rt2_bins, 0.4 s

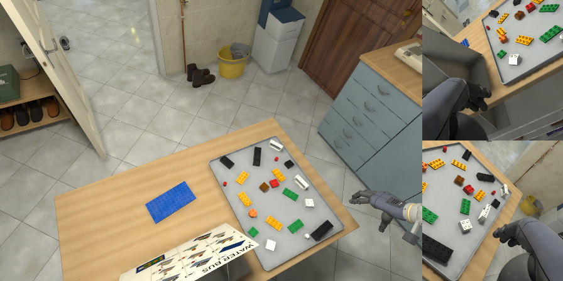R 471 -147 1042, 0 0 -100, 100 0 0, 96, tips 15 -12 123, 21 106 124, 4 106 125, -13 107 122, -28 104 102. L 366 224 999, 0 0 -100, -100 0 0, 93, tips 15 12 123, 19 -106 124, 4 -87 124, -12 -95 123, -28 -101 104. Base. Camera 546 474 1845, 47 -33 -82, -53 -84 4

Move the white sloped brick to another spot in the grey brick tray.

0 128 128 128 128 128 128 0 128 128 128 128 128 128 128 128 128 128 128 128 128 128 128 128 128 128 128 128 128 64 128 128 128 126 128 128 129 145 98 129 155 88 132 165 93 128 128 128
